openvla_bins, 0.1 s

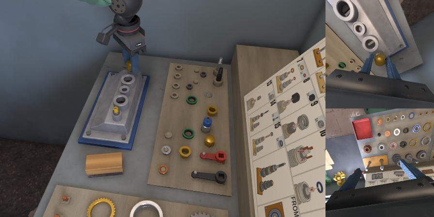R -94 290 12, -2 65 76, 6 -75 65, 110. L -97 -135 778, -2 65 76, -57 -63 52, 35. Base. Camera 601, 2 -65 -76

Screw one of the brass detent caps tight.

128 128 128 128 128 128 255 128 128 128 129 101 96 82 128 128 128
